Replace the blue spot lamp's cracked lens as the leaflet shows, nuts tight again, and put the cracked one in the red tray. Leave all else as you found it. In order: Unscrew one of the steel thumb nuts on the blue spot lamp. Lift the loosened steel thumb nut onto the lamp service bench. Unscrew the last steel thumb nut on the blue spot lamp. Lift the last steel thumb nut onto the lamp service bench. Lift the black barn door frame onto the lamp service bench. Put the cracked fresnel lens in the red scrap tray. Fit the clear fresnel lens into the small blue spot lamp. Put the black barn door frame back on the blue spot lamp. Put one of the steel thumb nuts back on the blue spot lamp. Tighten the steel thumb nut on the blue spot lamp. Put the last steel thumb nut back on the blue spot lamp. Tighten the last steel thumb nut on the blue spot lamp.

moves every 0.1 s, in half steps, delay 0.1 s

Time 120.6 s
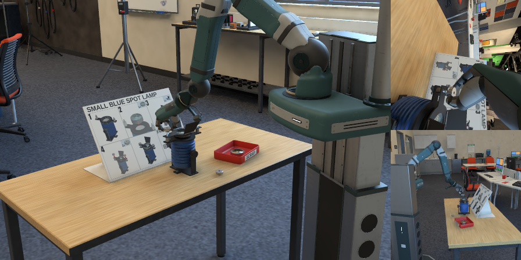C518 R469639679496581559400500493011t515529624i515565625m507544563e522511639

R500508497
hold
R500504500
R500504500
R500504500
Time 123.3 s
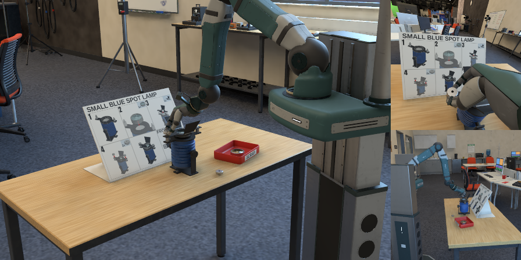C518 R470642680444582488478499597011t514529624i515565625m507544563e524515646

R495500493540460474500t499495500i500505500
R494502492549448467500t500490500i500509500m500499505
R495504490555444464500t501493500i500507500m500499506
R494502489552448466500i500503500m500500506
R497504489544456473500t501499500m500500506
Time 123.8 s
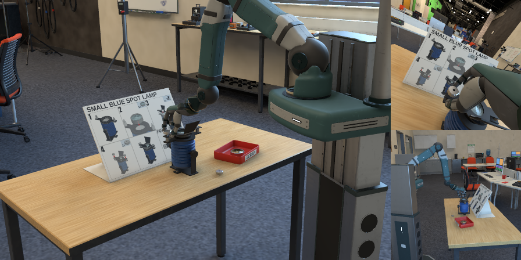C518 R470643679469595506437475574024t514520624i515575625m507543568e522515645

R498502493528474485500m500500505
Rm500500504
R499500499
R499500499
Rm500500501
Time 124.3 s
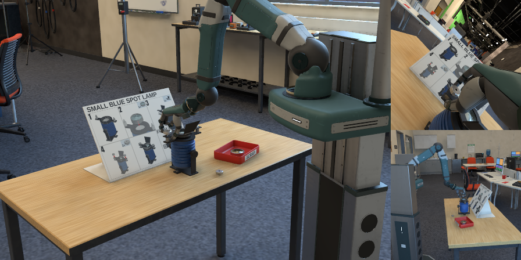C518 R470644678476596518424470558025t515519624i515574625m507544574e521516644

R506500500
R513500504500502500500
R519500506500504500500
R523500507500504500500
R527500503500504500500i500497500
R529500494
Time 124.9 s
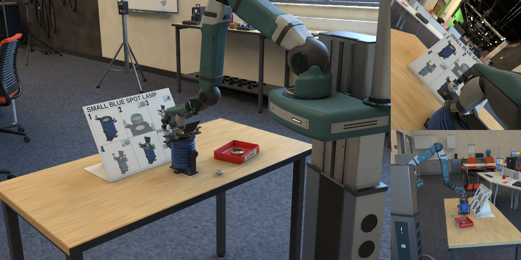C518 R474644680477596518426470560026t515519624i515576625m507544574e523515645

R525500485i500496500
R520500475i501494500
R509500470500496500500
R496500469500494500500i502494500
R482502473499492499500i502496500
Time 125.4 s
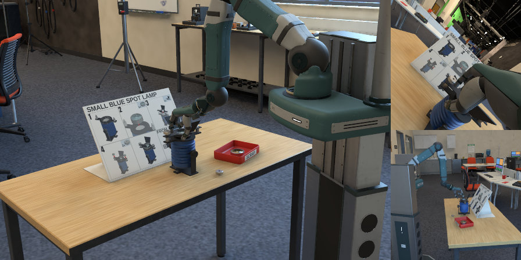C518 R479644676477595518426470560025t515519624i514574626m507544574e523514645

R472502480501492499500
R468500490500494500500i501502500
R469500501500496500500i500504500
R474500517500500500500i500506500
R480500525i499509501
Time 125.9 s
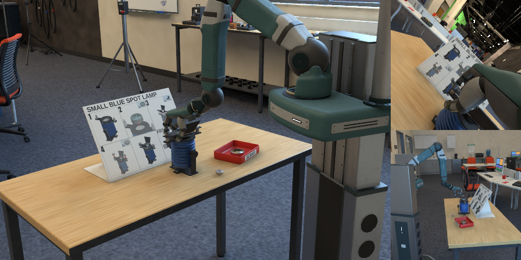C518 R473644672476596517422471556021t515519624i517566624m507544574e521515642

R490500532500504500500i498510501
R502500534500506500500i497510501
R517500529500508500500i497506500
R526498519500508500500
R529498507i500498500
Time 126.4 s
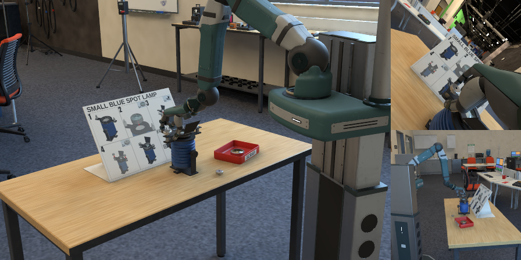C518 R472644679477596518425471559027t515519624i514578625m507544574e523515645

R528500496500504500500i501496500
R525500485i501496500
R519500477500498500500i501495500
R507500471500496500500i501495500
R496502469500494500500i501494500
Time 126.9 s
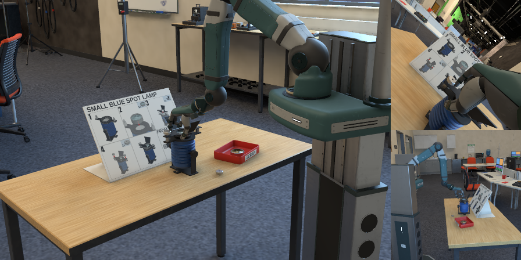C518 R479644676477596518426471560026t515519624i514577625m507544574e523514645

R480502471500492500500i502495500
R471502476501492499500i502498500
R468500490500494500500i501502500
R468500503500496500500i501504500
R472500515i500507501
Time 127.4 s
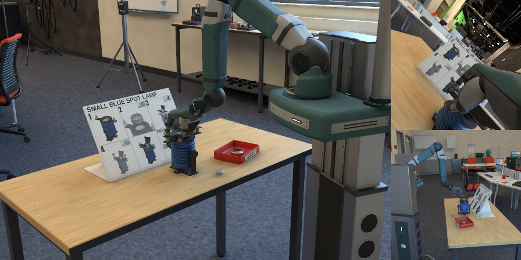C518 R474644672476596517423471556021t515519624i516566624m507544574e521515642

R477500525500502500500i499510502
R490500532500504500500i498511502
R502500534500506500500i498510501
R515500528500506500500i498505500
R523500519500506500500i499501499
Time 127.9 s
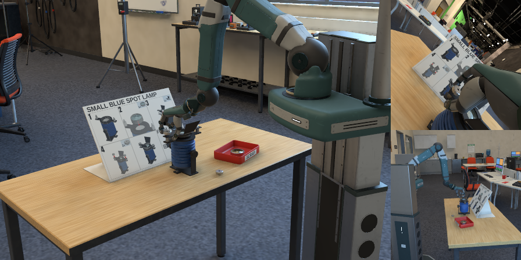C518 R471644678477596518424471558026t515519624i516578626m507544574e522516644

R529500507500506500500i499497499
R530500497i500495499
R525500485i500496500
R519500477500498500500i501495500
R507500471500496500500
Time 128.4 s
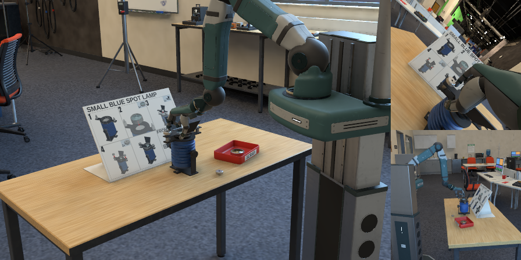C518 R477644678477596518426471561026t515519624i514577625m507544574e523515645

R496500469500494500500i502495500
R482502473500492500500i502496500
R471502479500492500500
R467502492500494500500i501502501
R468500503500496500500i501504501
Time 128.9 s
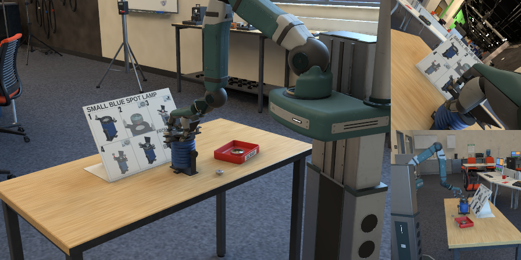C518 R476644672476596517424471557022t515519624i515569625m507544574e522515643

R471500514i500507501
R477500525500502500500i499509501
R489500530500504500500i498510501
R500500533500504500500i498510501
R501500525500504500500i498506500
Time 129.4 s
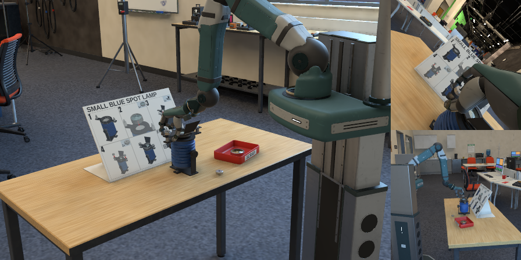C518 R470644676477596517423471557025t515519624i517575626m507544574e521516644

R498498514i498502500
R496498504i499498499
Ri500496499
hold
R500500500
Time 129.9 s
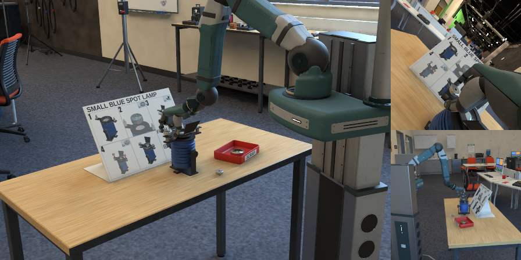C518 R470644679477596518424471558026t515519624i515577625m507544574e522516644

hold
R504500498
R511500499
R517500505500502500500
R520500508500504500500i500498500
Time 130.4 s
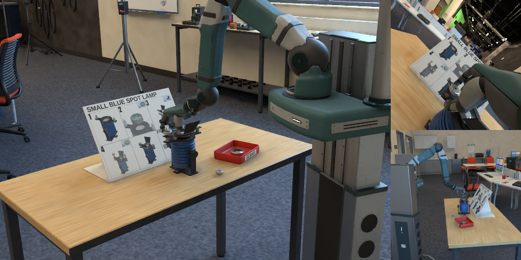C518 R471644679477596518424471558026t515519624i515576625m507544574e522516645

R526500502500504500500
R529500494
R525500485i500496500
R520500475i501494500
R509500470500496500500
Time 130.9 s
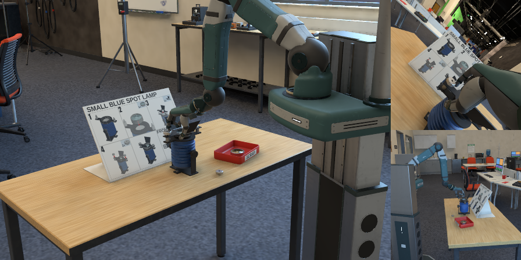C518 R477644678477596519426471560026t515519624i514577625m507544574e523515646

R496502469500494500500i502494500
R482502473500492500500
R472502480500492500500i502500501
R467500492i501502501
R469500504500496500500i500504501
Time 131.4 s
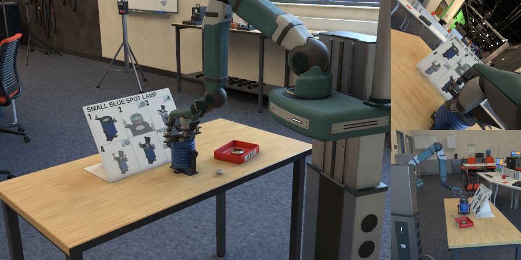C518 R476644672476596518423471557022t515519624i516569625m507544574e521515643

R474500517500500500500i499507501
R480500525i499509501
R492500533500504500500i498510501
R504500534500506500500i498510500
R518500527500508500500i497506500
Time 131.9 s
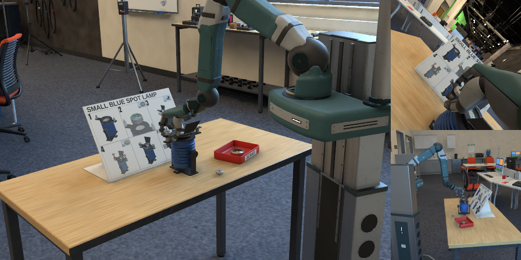C518 R470644676477596518423471557025t515519624i516575626m507544574e521516644

R526500519500506500500
R530498506500506500500i500498500
R528500493i501495499
R523500483
R517502475500498500500i501494499
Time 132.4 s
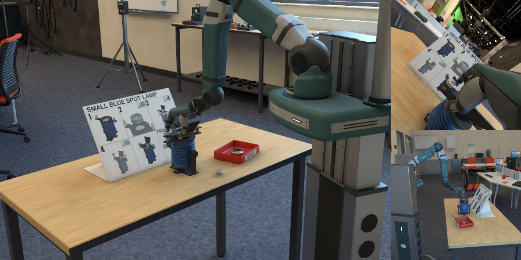C518 R477644679477596518426471561027t515519624i514579626m507544574e523515646

R506500470500496500500i501494500
R494500468500494500500i502494500
R479502473501492499500
R469502480501492499500
R466502493500494500500
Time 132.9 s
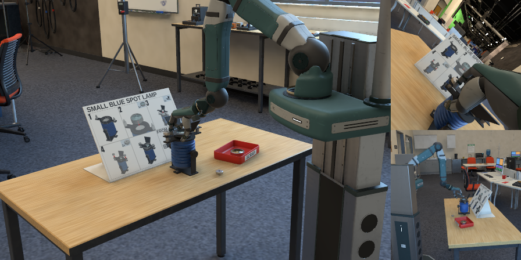C518 R477644672477596518424471557022t515519624i515569625m507544574e521515643

R468502506i500504501
R473500518i500507501
R480500528500502500500i499510501
R493500531500504500500i498511501
R507500534500506500500i498510501
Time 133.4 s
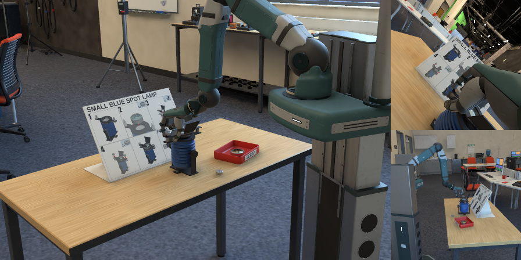C518 R470644674476596517423471556022t515519624i517568625m507544574e520516643

R520500526500506500500i498505500
R526500516500506500500i498501500
R529500504500506500500i499497500
R528500493i500496500
R522500482500500500500i501495500
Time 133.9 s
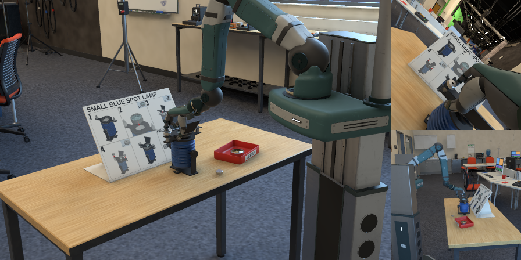C518 R475645679477596518426471560027t515519624i514579626m507544574e523516646

R516500474500498500500i501495500
R503500470500496500500i501495499
R490502469500494500500i502494499
R476502473501492499500i502496500
R468502482501492499500i502500501
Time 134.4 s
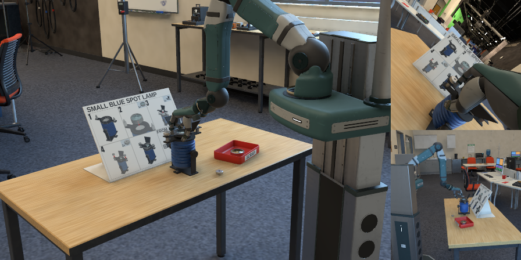C518 R479644674476596518425471559023t515519624i514571625m507543574e522515644

R467500494500494500500i501503501
R469500504i500505501
R475500504500498500500i499507501
R479500500500498500500i499509501
R482500511i499508500
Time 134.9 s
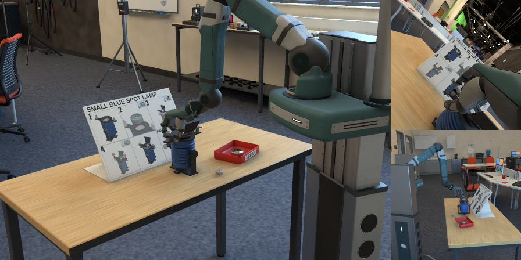C518 R471645672476596517422471555023t515519624i516571625m507544574e520516642

R486500525500502500500i499502500
R496500531500506500500
R507500531500506500500i500498500
R508498521
R505500507500502500500
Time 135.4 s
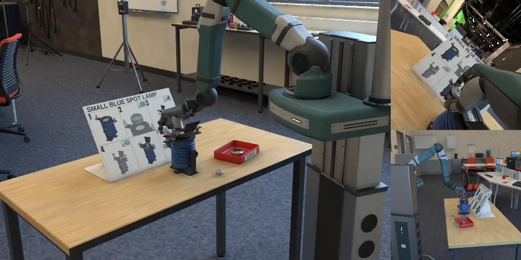C518 R470645678477596518424471558025t515519624i515575625m507544574e521516644

Ri500499500
R500500500
R500500500503496497500
R497498497518480484500
R493496496534462469500
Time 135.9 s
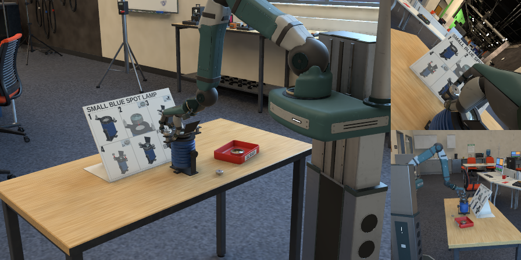C518 R470645679479596519422471555025t515519624i515574625m507544574e521516644

R491496495546448458500
R494496495552440455500t500504500i500496500
R496498496550442457500t501505499i501494499m500500499
R496498496541450464500t500504500i500496500m499500500
R497498497522472479500t500504500i500495500
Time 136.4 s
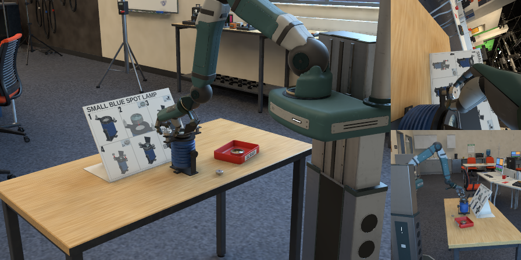C518 R469644679495584553400494502019t515523624i516570625m507544574e520514640

R499498499502494491500
R500498500494504497500t500503500i500496500
R500498500493506499500t500503500i500495500
R500500500494506500500t500503500i499500500
R499500501490508502500t500503501
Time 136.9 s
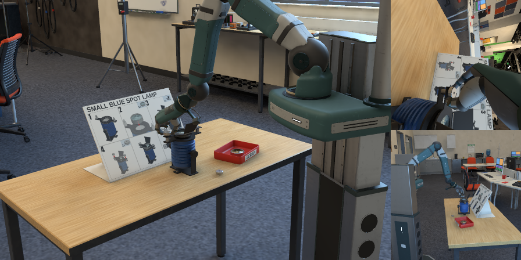C518 R469643679498584555400500496014t515526624i516566626m506543574e521513640

R499498504472526501500t500503499i500494498
R498496511452548505500t501511497i502485496m501500497
R499496513443566513500t502519493i504478493
R501496511440578521500t502520494i503478493m500500497
R505496510443586529500t502520494i503479493m500500497
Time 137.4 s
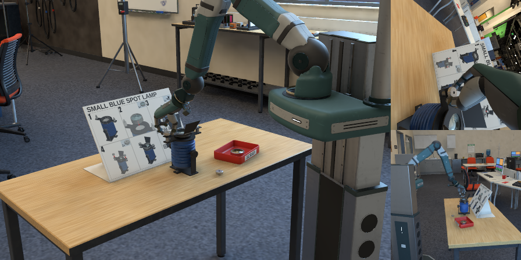C518 R469643680506598520407499536010t515529624i516564625m507544571e524511641

R508498510448588539500m500500497
R512500508455586546500t504520493m500500497
R513502504461582554500m500500497
R513504501470570559500
R511506499477556558500t503515496i502484495m500500498
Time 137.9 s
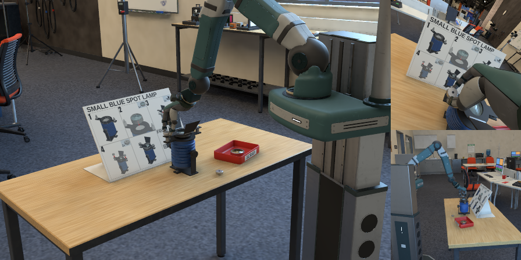C518 R469643680464592485460499592010t513529624i515564625m507544567e524514645

R508504500486534539500t501505499i501494499m500500501
Rt500499500i500501500
R497498500506486484500t500497500i500503500
R493496502514464458500t500496500i500504500
R489494501522448447500
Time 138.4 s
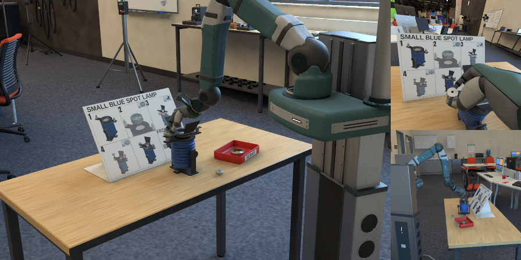C518 R469643680450586486472499596014t513527624i515566626m507544568e524514646

R490496499527436446500i500502500
R490496496532428450500t501499500m500500502
R491496495538424456500i500501500
R493498493544422464500m500500502
R495500490548422471500t501500501m500500502
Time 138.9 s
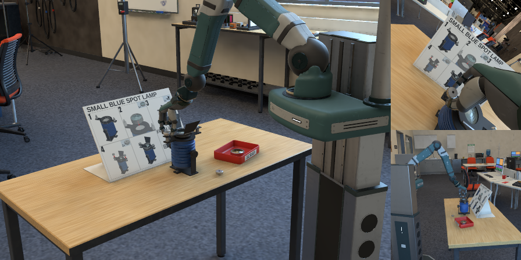C518 R469643680500600501420499561017t514524624i515569626m507544569e524511642

R498502487553424478500m500500502
R499502489556430483500m500500502
R502506489555440490500t501500500m500500502
R504506490552452496500t501506500i500494500m500500503
R501502493530474500500
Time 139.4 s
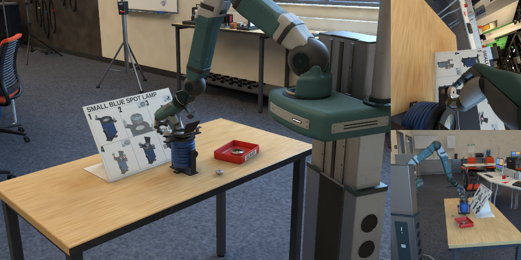C518 R469643679500586551400500501017t515524625i515569626m507543572e521513640

R500500497506494500500t500506500i500494500
R500500500496504499500t500501499i500497499
R500500503493506499500t501510497i501490497m500500499
R499500501493506499500t502518495i503482494m500500497
R499498501489508501500t502523492i503476491
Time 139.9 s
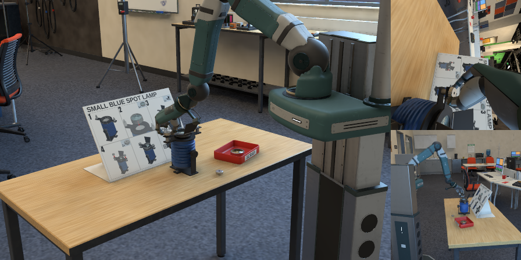C518 R469643679498583555400500496012t515528624i515566626m507543574e521513640

R499496504472526504500m500500497
R498496509454548506500t503523492i504478492m500500497
R501494511443566513500m500500497
R502494513441578520500t504522493m500500497
R505498513443586529500
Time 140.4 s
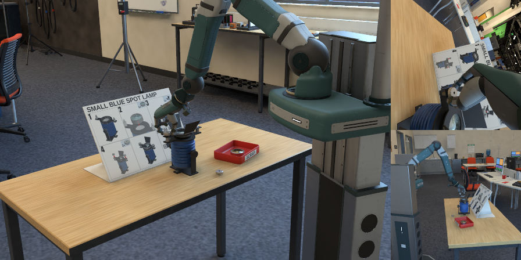C518 R469643679506598520407499536010t513529624i517565625m507544569e524511641

R508498510448590539500t506522493m500500497
R510500507454586547500
R513502504461582554500t511522493m500500497
R513504501470570559500
R513506501478556556500
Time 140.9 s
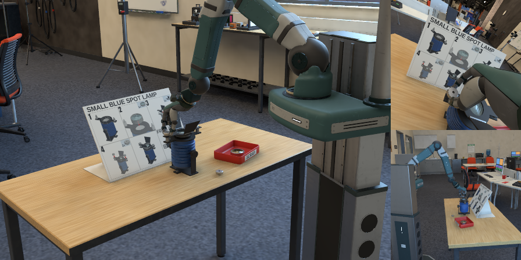C518 R469643680470594485454499589009t510530624i517564625m507544565e525512644

R510504501488532537500t512521493m500501498
hold
R503500503
R503500503500502500500
Rt511521493i501479492
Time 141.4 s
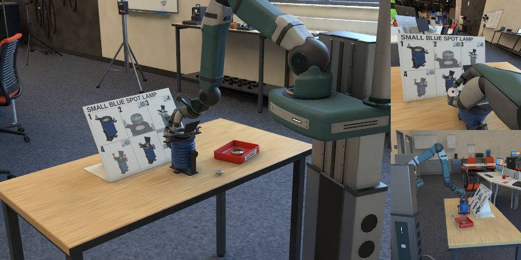C518 R469643680442581488479500598009t512530624i517564625m507545563e523517647

hold
hold
Rt511522493i503480493
R503500503
R504500504
hold
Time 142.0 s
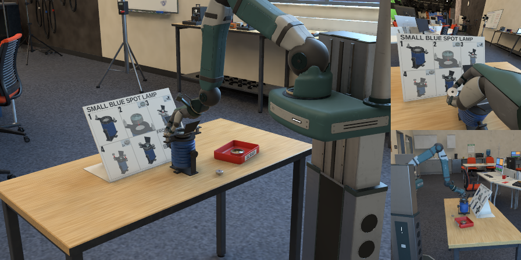C518 R470643680442581488479500598010t514529624i516564625m507545563e523517647

R503500503
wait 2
R503500503499502501500t505512497i501490497
Rt499500500i500499500
R497498503506486481500t500498500i500502500
R494496503514466458500t500496500i500504500
R490494502520448448500i500504500
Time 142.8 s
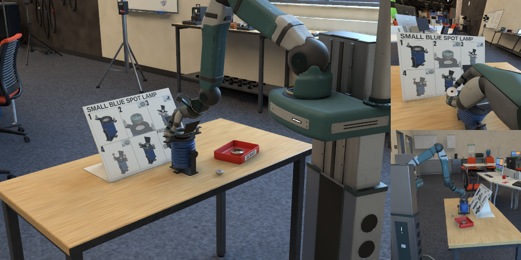C518 R470644680451586486472499596014t514527624i516566625m507545563e524514646

R489494498526438448500t500498500
R490496496532430450500t501498500m500499504
R491498495538424456500m500499506
R491498492544420464500i499501500m499500507
R494498489548422471500m499500506
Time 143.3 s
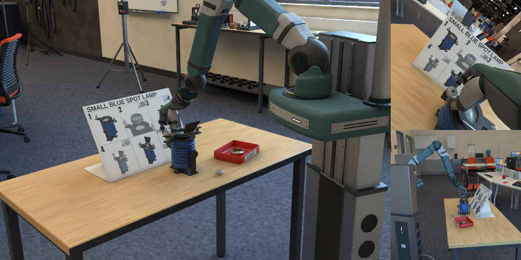C518 R469643680500600501421499561018t515524624i516569626m507544567e524511642

R498500487553424478500m500500506
R499504489556430483500m500499504
R502506489556440489500m500500502
R504504490551452495500t500505500i500495500m500500501
R503502494530474500500
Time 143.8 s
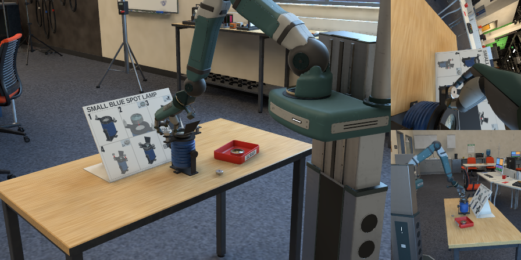C518 R469643679502588547400500505018t515523624i515570626m506543573e522512640

R501502499507494501500t500505500i500494500
R501500501494504500500t500504500i500500499
R500500503493506499500t500503499i500494498
R500500503493506499500t501511497i502486496m500500498
R500500503489510501500t502518494i503478493m500500497
